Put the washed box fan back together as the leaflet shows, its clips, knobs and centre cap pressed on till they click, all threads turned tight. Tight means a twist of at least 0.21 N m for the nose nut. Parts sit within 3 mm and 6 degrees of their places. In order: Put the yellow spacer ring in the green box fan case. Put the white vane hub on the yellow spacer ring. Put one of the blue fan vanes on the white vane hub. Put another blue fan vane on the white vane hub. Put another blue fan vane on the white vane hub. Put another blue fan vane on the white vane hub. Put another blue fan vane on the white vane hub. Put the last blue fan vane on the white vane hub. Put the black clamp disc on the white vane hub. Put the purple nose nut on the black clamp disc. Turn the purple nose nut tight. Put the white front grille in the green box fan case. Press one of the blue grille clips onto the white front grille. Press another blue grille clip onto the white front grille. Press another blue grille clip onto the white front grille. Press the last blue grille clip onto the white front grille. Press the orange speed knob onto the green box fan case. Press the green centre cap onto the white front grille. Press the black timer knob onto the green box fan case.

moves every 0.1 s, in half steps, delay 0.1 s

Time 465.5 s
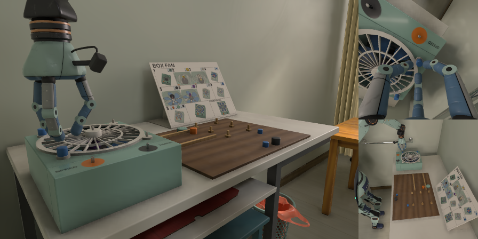C513 R449527355499600499421499439024t500480646i518510646m482510647e526423348

R577494550500514500500
R593500561500516500500
R599502562500518498500
R599502562500518498500
R601502562500518498500m500501500
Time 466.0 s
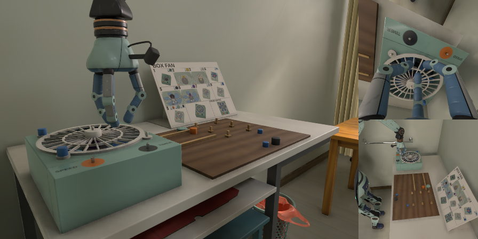C513 R474527371499600499413499451024t500480646i518510646m482510647e540409356

R601502562500518498500
R601504562500518498500
R599506562500518498500
R599510562500518498500
R597516561500516498500
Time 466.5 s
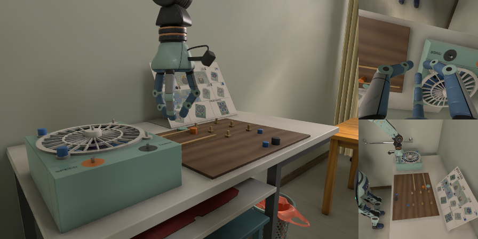C513 R501528389499600499405499467025t500480646i518510646m482510647e554401363

R597518561500516498500
R599522562500518498500
R597524561502518498500
R597526561502518498500
R597526561500518498500
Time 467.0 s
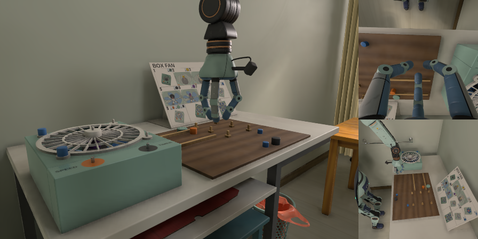C513 R528535406499600499401499483025t500480646i518510646m482510647e564400372

R595524561500516498500
R595524561502516498500
R597526563502518498500
R595526561500518498500
R582528553500516498500
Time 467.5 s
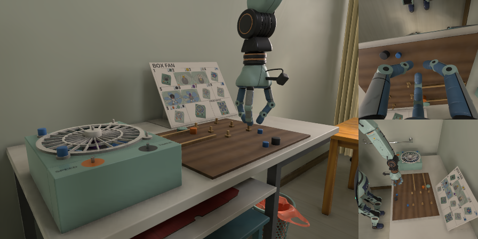C513 R555541423499600499400499500025t500480646i518510646m482510647e573403385

R566532542502512498500
R536538526502506498500
R512540510
R500526502
hold
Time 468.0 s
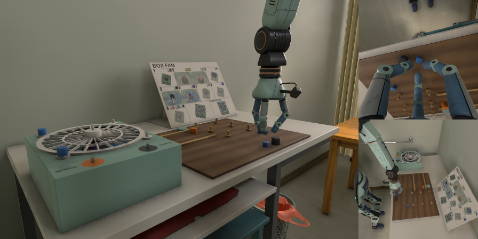C513 R564551429500600500400500506025t500480646i518510646m482510647e576409394

hold
hold
R500514498
R501528496
R499530496
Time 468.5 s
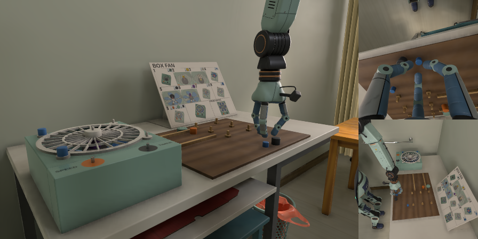C513 R564554429500600500400500505025t500480646i518510646m482510647e575411396

R498524498
R500520500
R500518500
R500510500
hold
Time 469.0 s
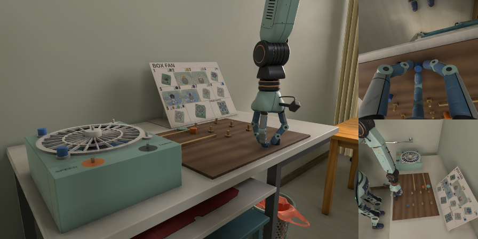C513 R564559428500600500400500505025t500480646i518510646m482510647e573414399

hold
Rt500504501i497498501m505497500
hold
Rt500505500i496498500m505497500
Rt500506500i495497500m505497500
Rt500506500i495497500m505497500
